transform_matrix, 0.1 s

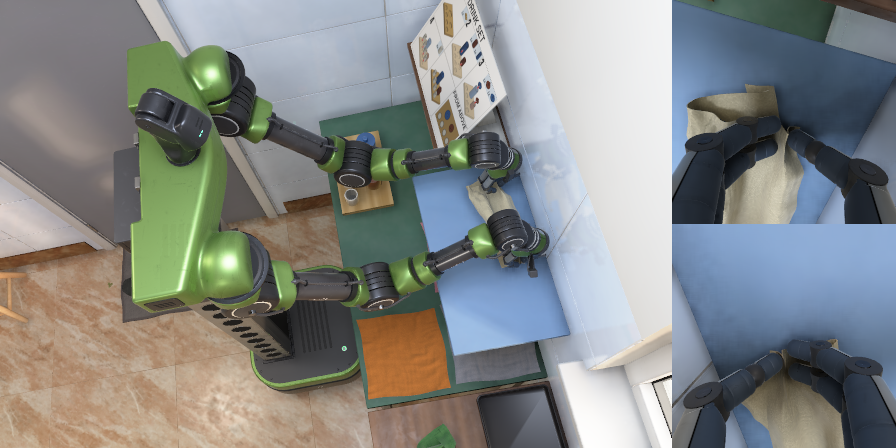R 716 -172 364, -2 0 -100, -100 9 2, 4, tips 0 -10 142, 12 11 144, -12 11 144. L 714 49 365, -5 -1 -100, 99 15 -5, 6, tips 0 12 142, 12 -11 144, -12 -12 144. Base. Camera 350 -612 1825, -6 40 -91, 98 -16 -13
right matrix: -0.089 -0.996 -0.024 0.716 -0.996 0.089 0.004 -0.172 -0.002 0.024 -1.000 0.364; gripper: 0.004; thumb: 0.000 -0.010 0.142; index: 0.012 0.011 0.144; middle: -0.012 0.011 0.144
left matrix: -0.151 0.987 -0.048 0.714 0.989 0.151 -0.008 0.049 -0.001 -0.049 -0.999 0.365; gripper: 0.006; thumb: 0.000 0.012 0.142; index: 0.012 -0.011 0.144; middle: -0.012 -0.012 0.144
base: 0.000 0.000 0.000

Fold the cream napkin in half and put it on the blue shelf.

right matrix: -0.089 -0.996 -0.026 0.716 -0.996 0.089 0.003 -0.173 -0.001 0.026 -1.000 0.359; gripper: 0.011; thumb: 0.000 -0.014 0.144; index: 0.012 0.013 0.146; middle: -0.012 0.015 0.146
left matrix: -0.151 0.987 -0.048 0.715 0.989 0.150 -0.008 0.050 0.000 -0.049 -0.999 0.361; gripper: 0.011; thumb: 0.000 0.015 0.145; index: 0.012 -0.013 0.145; middle: -0.012 -0.014 0.146
